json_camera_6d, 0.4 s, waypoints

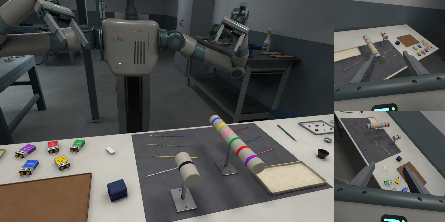R -344 -261 744, 58 80 -14, -45 17 -88, 86. L 251 -279 862, -43 75 -50, -88 -47 5, 83. Camera 1314, 5 -89 -46
{"right": {"position": [-0.344, -0.261, 0.744], "rotation": [0.682, -0.573, -0.454, -0.446, 0.166, -0.880], "gripper": 0.086}, "left": {"position": [0.251, -0.279, 0.862], "rotation": [0.196, -0.465, -0.863, -0.881, -0.470, 0.052], "gripper": 0.083}}

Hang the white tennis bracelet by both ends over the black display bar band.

{"right": {"position": [-0.256, -0.131, 0.697], "rotation": [0.687, -0.560, -0.463, -0.347, 0.307, -0.886], "gripper": 0.030}, "left": {"position": [0.207, -0.129, 0.797], "rotation": [0.158, -0.424, -0.892, -0.843, -0.528, 0.102], "gripper": 0.030}}
